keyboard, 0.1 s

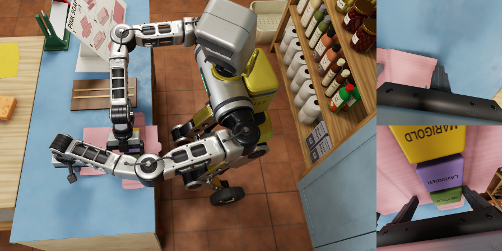R -192 1104 422, 3 90 -43, 100 0 8, 102. L -372 1099 384, -7 100 0, -99 -7 -8, 0. Base. Camera 1121, 3 89 46, 100 -3 0

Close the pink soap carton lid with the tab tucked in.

R> x1 L> d2 r9 l1
